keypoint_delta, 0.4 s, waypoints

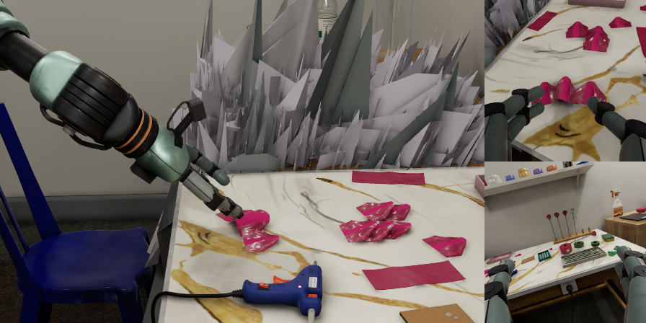R -379 231 472, 99 7 -12, -13 18 -97, 126, tips 0 -75 146, 12 74 147, -12 74 147. L -34 425 1005, 65 68 34, 35 13 -93, 55, tips 0 37 146, 12 -35 147, -12 -35 147. Camera 1283, -1 35 94, 100 2 0

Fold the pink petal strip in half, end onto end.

R500500501501499499501499499 L534528507499498503503499496t500500500i500500500m500500500
